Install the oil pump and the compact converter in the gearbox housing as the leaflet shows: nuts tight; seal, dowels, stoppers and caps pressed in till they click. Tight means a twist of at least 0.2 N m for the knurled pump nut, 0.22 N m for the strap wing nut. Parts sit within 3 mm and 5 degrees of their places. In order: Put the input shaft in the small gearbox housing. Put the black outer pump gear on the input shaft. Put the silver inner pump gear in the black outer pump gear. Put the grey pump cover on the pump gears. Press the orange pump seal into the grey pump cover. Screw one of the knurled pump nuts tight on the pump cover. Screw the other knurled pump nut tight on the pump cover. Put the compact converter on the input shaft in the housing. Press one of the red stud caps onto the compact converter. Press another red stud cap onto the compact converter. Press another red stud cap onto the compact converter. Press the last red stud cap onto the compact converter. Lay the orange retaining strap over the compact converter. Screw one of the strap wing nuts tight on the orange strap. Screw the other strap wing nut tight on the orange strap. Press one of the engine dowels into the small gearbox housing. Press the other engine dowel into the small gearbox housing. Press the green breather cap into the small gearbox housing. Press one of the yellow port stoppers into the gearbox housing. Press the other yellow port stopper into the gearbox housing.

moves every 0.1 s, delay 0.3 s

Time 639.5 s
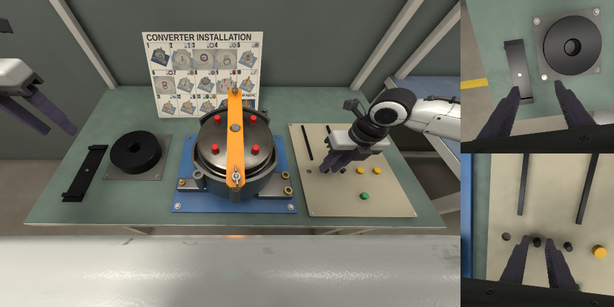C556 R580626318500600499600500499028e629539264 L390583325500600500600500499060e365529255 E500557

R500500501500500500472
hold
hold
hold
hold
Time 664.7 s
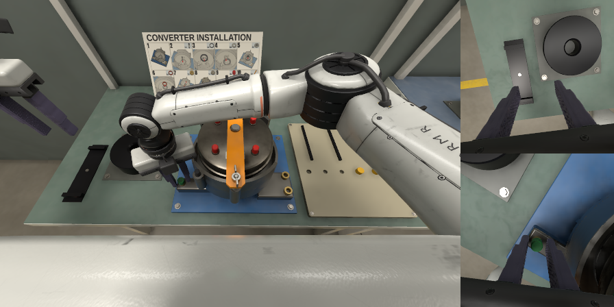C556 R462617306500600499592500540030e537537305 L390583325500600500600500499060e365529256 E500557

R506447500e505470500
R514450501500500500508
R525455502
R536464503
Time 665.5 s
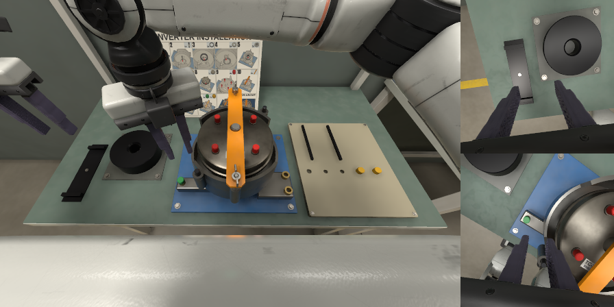C556 R474578307499600500592501540034e549517307 L390582325500600500600500499060e365529256 E500557

R554500505e552502492
R555504504
R555506505
R554509505
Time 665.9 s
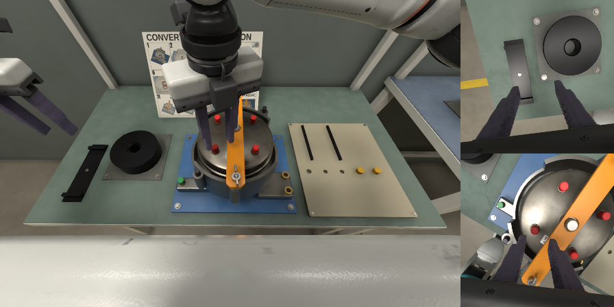C556 R496573309499600500592501540038e572516306 L390583325500600500600500499060e365529256 E500557

R553512505
R553514504
R552514504
R552515504
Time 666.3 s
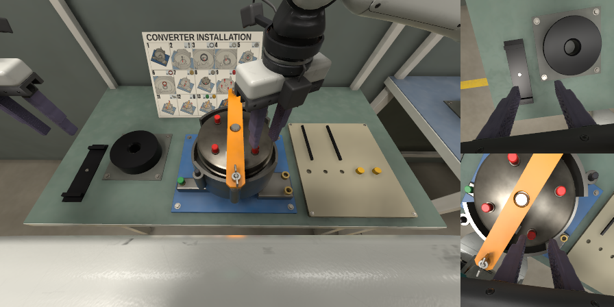C556 R521575311499600500592501540038e595519299 L390583325500600500600500499060e365529256 E500557

R552517505e535509466
R551518505e531508465
R550518505e527509465
R551520504e523509465
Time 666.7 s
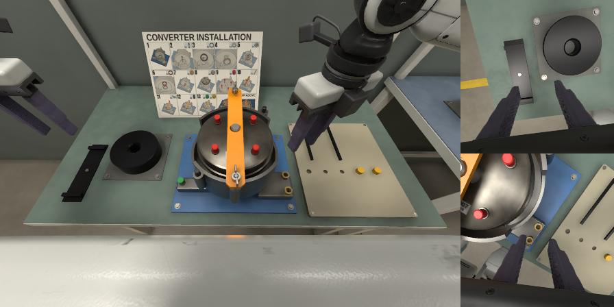C556 R544581312499600500592501540038e614526286 L390583325500600500600500499060e365529256 E500557

R550521504e520507465
R549521505e516505468
R549522505
R548524504
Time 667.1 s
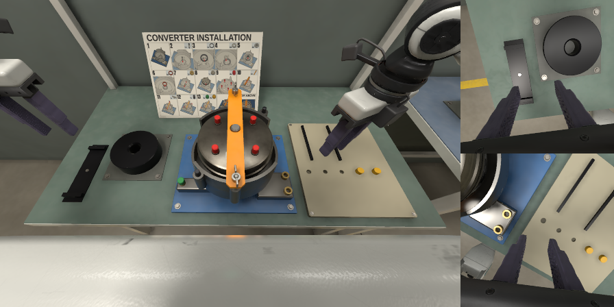C556 R567590314499600499592501540038e627530269 L390583325500600500600500499060e365529256 E500557

R547527504
R544530504
R541533504
R531533503
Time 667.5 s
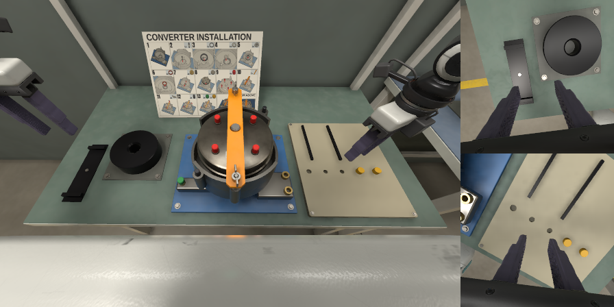C556 R589600316499600499592501540038e633532256 L390583325500600500600500499060e365529256 E500557

R518530502
R508521501
hold
R500501500
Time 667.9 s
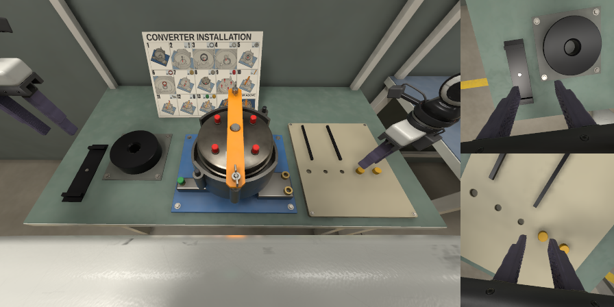C556 R606614318499600499592501540038e635534250 L390583325500600500600500499060e365529256 E500557

hold
hold
R500509501
R499518501
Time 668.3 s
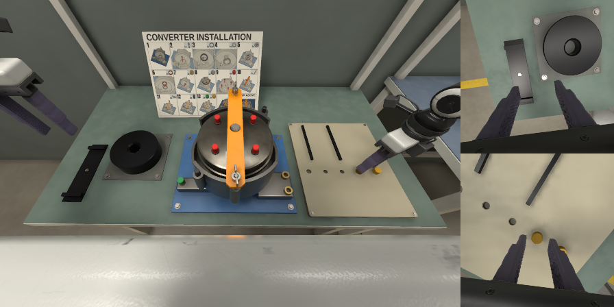C556 R608620318500600499592501540038e635535250 L390583325500600500600500499060e365529256 E500557

R499518501
R500513500
hold
R500502500
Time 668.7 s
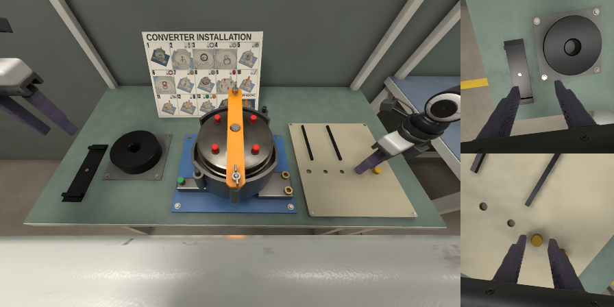C556 R608624318500600499592501540038e634536251 L390583325500600500600500499060e365529256 E500557

hold
R500500500500500500472
hold
hold
hold
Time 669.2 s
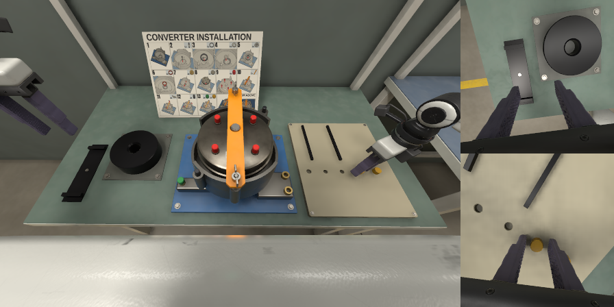C556 R608627318500600500592500540038e634537252 L390583325500600500600500499060e365529256 E500557

hold
hold
R500495500
R500484500
R496479499
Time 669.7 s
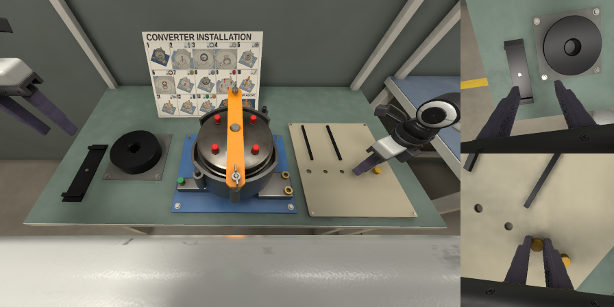C556 R608627318500600500592500540020e634537252 L390583325500600500600500499060e365529256 E500557

R490481498500499500500
R477485497500498500500
R463488496500497500500e497497512
R453490496500495500500
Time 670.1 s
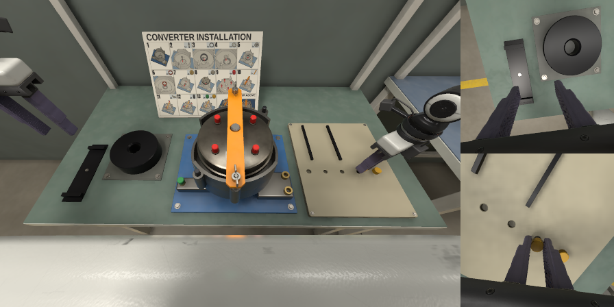C556 R608621318500600500592500540020e634536250 L390583325500600500600500499060e365529256 E500557

R450492495499495500500
R449494494499495500500
R448495494500495501500
R448495494500496501500
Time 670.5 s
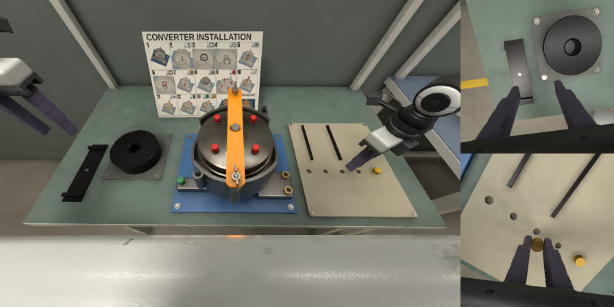C556 R593615317500600500590500544020e633535255 L390583325500600500600500499060e365529256 E500557

R449496494500496501500e481503533
R450496494499495500500e477501536
R450496494500495500500e475502535
R455498495500496501500
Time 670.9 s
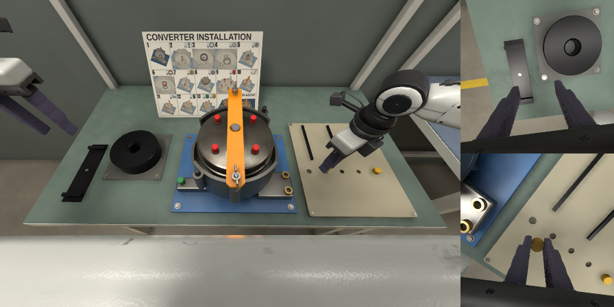C556 R570613314500600500586500550020e628537267 L390583325500600500600500499060e365529256 E500557

R466499496500497501500
R479500497500498501500
R491500499
hold
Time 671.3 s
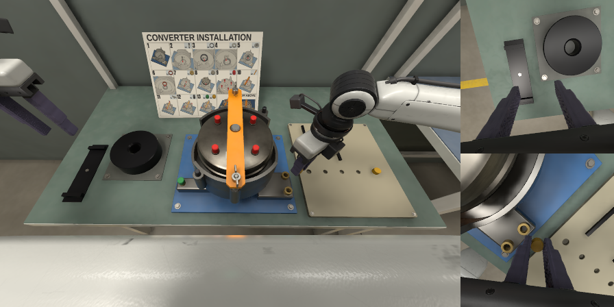C556 R548612311501600500583499556020e617538283 L390583325500600500600500499060e365529256 E500557

hold
hold
hold
R500507500
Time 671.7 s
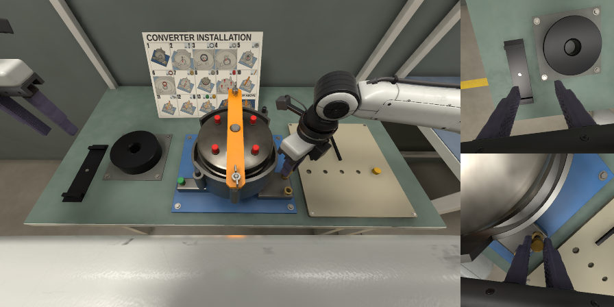C556 R542612311500600500582500558020e613539286 L390583325500600500600500499060e365529256 E500557

R500512501
R500512501
R500510500
R500510500
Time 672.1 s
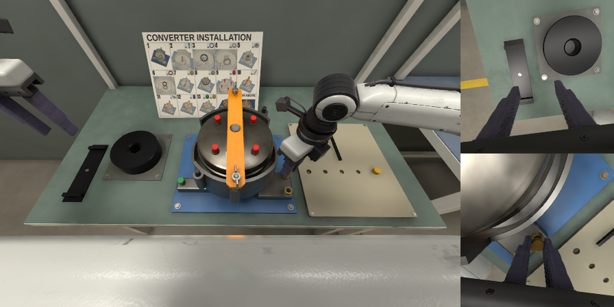C556 R542614311500600500582500558020e613540286 L390583325500600500600500499060e365529256 E500557

R500510500
R500512500
R500515500
hold
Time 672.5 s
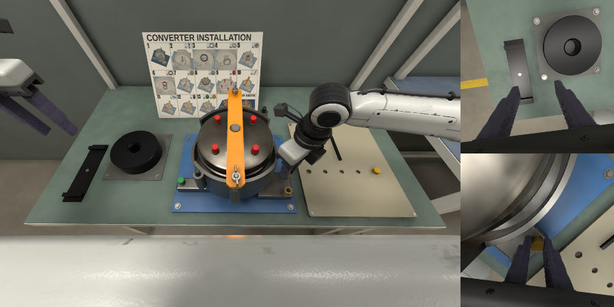C556 R542617311500600500582500558020e613542286 L390583325500600500600500499060e365530256 E500557

hold
R501505500
R501500500
R500499500
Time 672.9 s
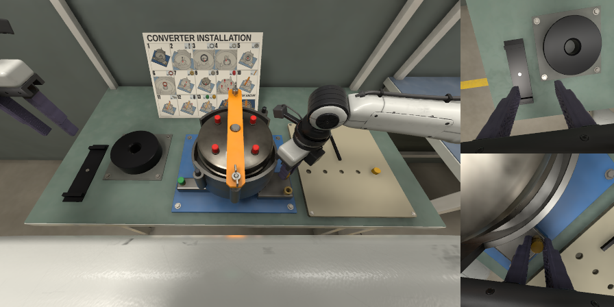C556 R542618311500600500582500558020e613542287 L390583325500600500600500499060e365530256 E500557

R500498500
hold
hold
R500500500500500500500
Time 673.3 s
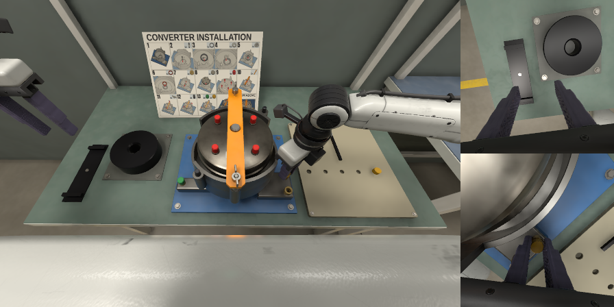C556 R542618311500600500582500558020e613542286 L390583325500600500600500499060e365529256 E500557

hold
hold
hold
R500500500500500500512
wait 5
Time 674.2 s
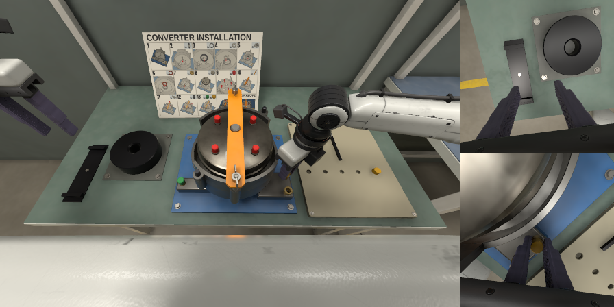C556 R542618311500600500582500558029e613542286 L390583325500600500600500499060e365529256 E500557

R500495500
R500483500499500500500
R501473500
R501471499
R506477500500501500506
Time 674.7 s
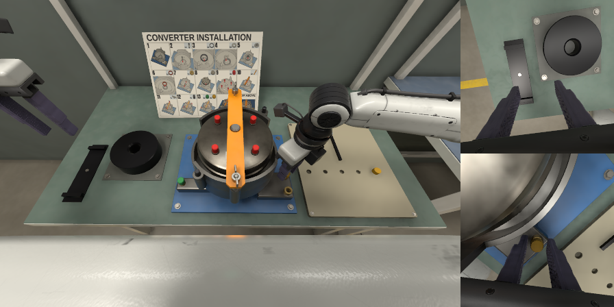C556 R542616311500600500582500558032e613542286 L390583325500600500600500499060e365529256 E500557

R517488502500504500500
R530498503500507500500
R542504503500509500500
R549507504499511499500
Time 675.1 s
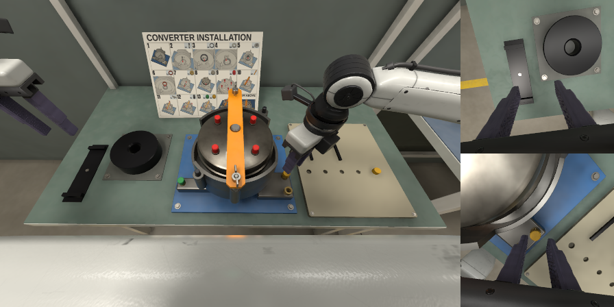C556 R545605311500600500582500557032e615537285 L390583325500600500600500499060e365529256 E500557

R551508505499511499500
R551508505500511500500
R552508504501512500500
R552508504500512499500
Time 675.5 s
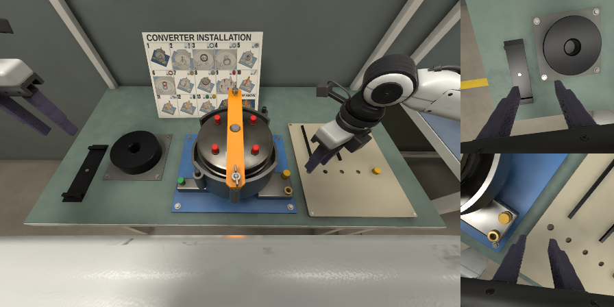C556 R564607313500600499590500544038e624537273 L390583325500600500600500499060e365529256 E500557

R551509505500511499500
R551509505500511499500
R551509504500512500500
R551509504501512500500
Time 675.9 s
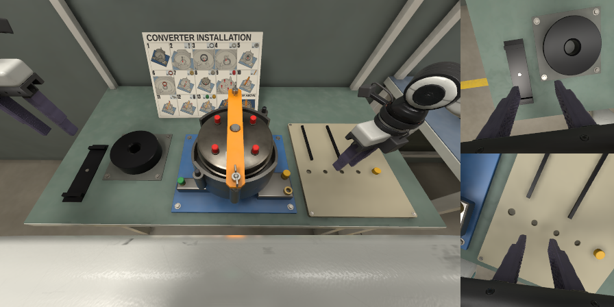C556 R587611315500600499596501527038e632536258 L390583325500600500600500499060e365529256 E500557

R550511505501511499500
R545512504500510499500
R533513503500508499500
R520511502500505499500
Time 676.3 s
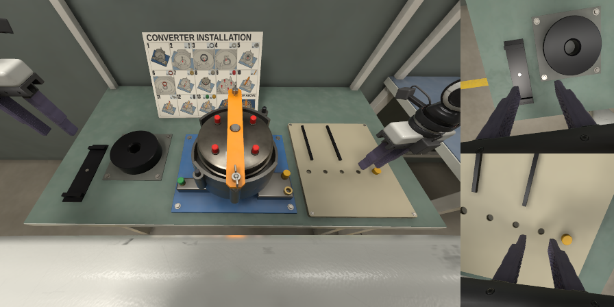C556 R610615317499600500600501509038e635535248 L390583325500600500600500499060e365529256 E500557

R509505501
R502501500
hold
hold
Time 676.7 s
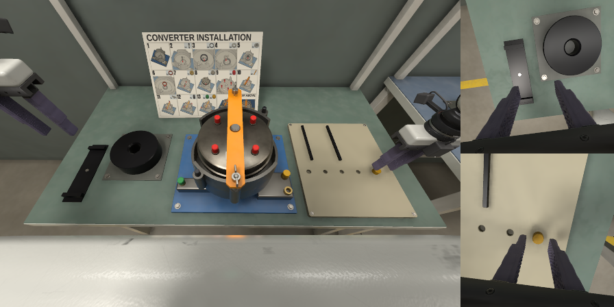C556 R622620318500600499600500499038e635535246 L390583325500600500600500499060e365529256 E500557

R499510500
R499519501
R500518501e500499504
R500512500
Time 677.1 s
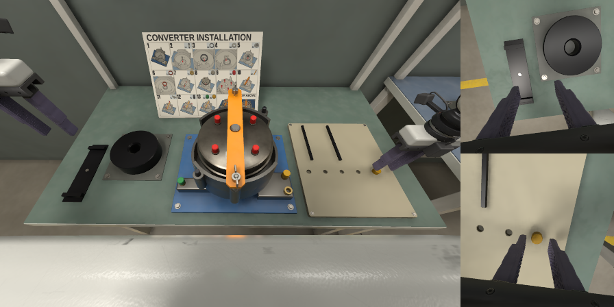C556 R622620318500600499600500499038e635535246 L390583325500600500600500499060e365529256 E500557

R500505500
hold
hold
R500500500501500500472
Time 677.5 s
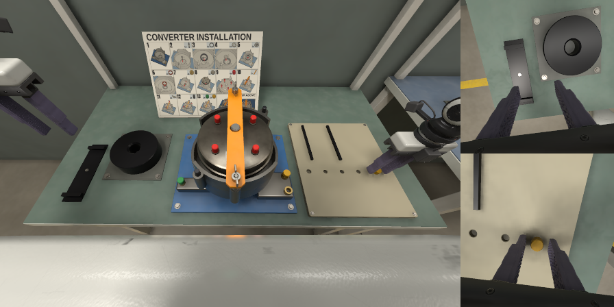C556 R622627318500600499600500499038e635535248 L390583325500600500600500499060e365529256 E500557

hold
hold
hold
hold
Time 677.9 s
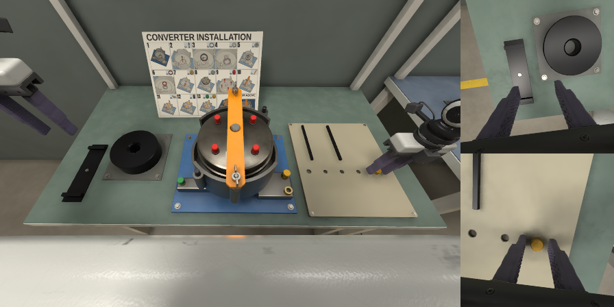C556 R622627318500600500600500499038e635535248 L390583325500600500600500499060e365529256 E500557

hold
R500498500
R499488500
R498477500
R492475498
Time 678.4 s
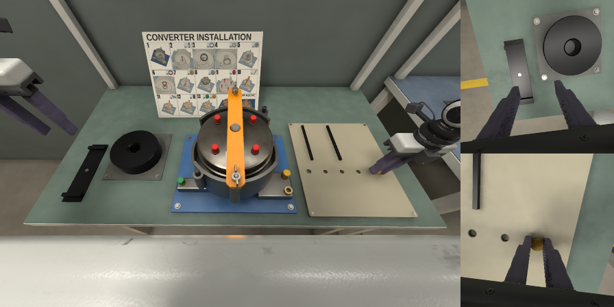C556 R622627318500600500600500499020e635535248 L390583325500600500600500499060e365529256 E500557

R482478496
R468484492499500500500
R455489489
R449494488
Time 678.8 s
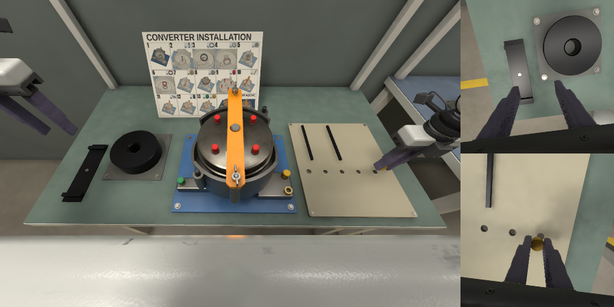C556 R620618317500600501600500499020e636534246 L390583325500600500600500499060e365529256 E500557

R448496487
R448497487
R447498487
R447498487
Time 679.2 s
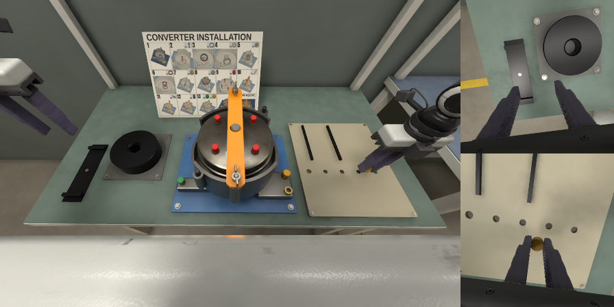C556 R600613312501600500600499499020e635534247 L390583325500600500600500499060e365529256 E500557

R448498487e489502530
R448499487
R447499487
R448499487
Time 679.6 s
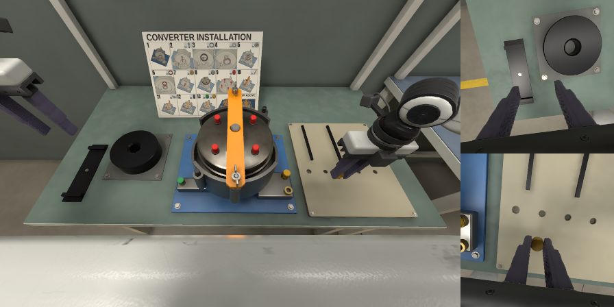C556 R576612307501600500600499499020e633536256 L390583325500600500600500499060e365529256 E500557

R451499488
R459499490
R470499492
R484500496
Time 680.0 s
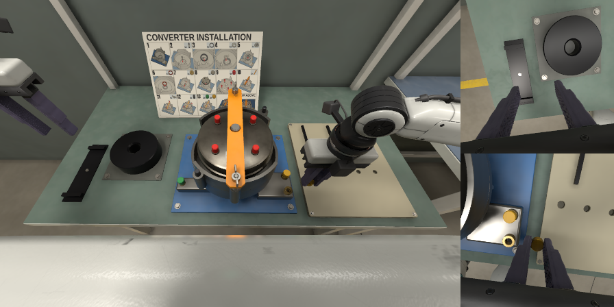C556 R553612301501600500600499499020e624539273 L390583325500600500600500499060e365529256 E500557

hold
R500500500500500501500
hold
R500501500
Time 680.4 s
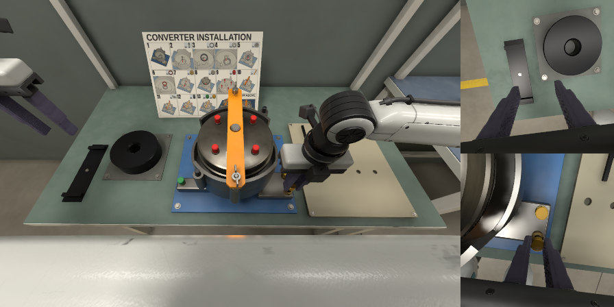C556 R542612298500600500600500499020e616541283 L390583325500600500600500499060e365529256 E500557

R500506501
R501511500
R501512500
R500510500
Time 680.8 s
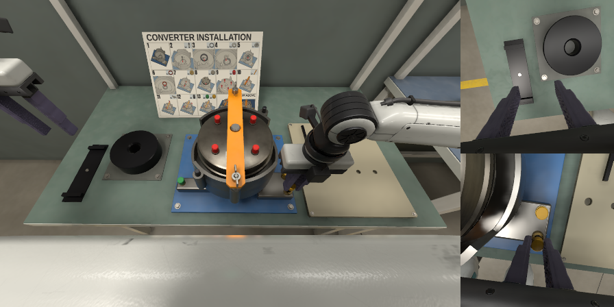C556 R542612298500600500600500499020e616542283 L390583325500600500600500499060e365529256 E500557

R500509500
R500510500
R500511500
R500514500e498502501
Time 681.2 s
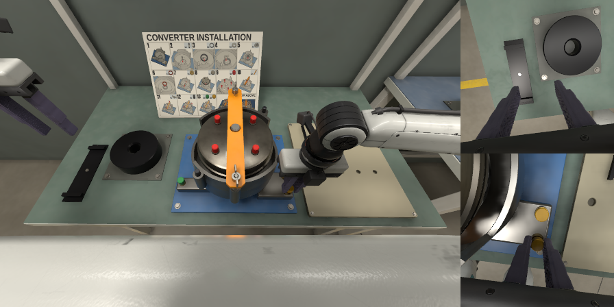C556 R542617298500600500600500499020e616544283 L390583325500600500600500499060e365529256 E500557

R500514500e498502501
R500511500
R500505500
R500499500
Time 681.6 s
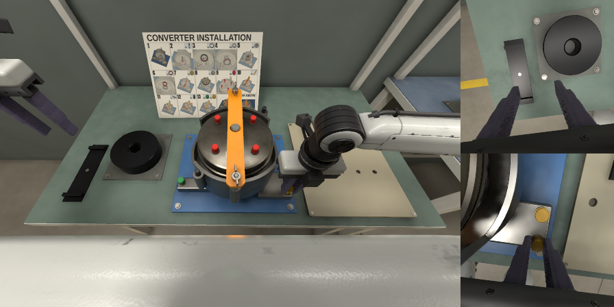C556 R542618299500600500600500499021e616544283 L390583325500600500600500499060e365530256 E500557

R500498500
hold
hold
hold
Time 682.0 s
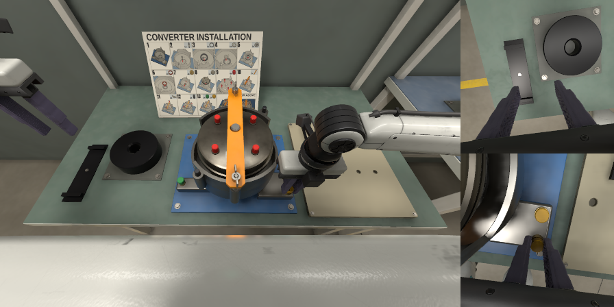C556 R542618298500600500600500499020e616543283 L390583325500600500600500499060e365529255 E500557

R500500500500500500500
hold
hold
hold
R500500500500500500512
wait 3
R500499500
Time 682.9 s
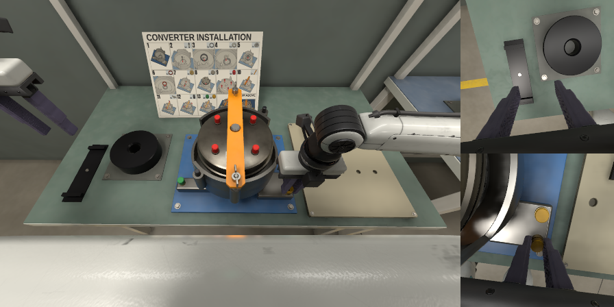C556 R542618298500600500600500499020e616544283 L390583325500600500600500499060e365529256 E500557

R500491500
R500481500
R503471500499500500500
R508464500
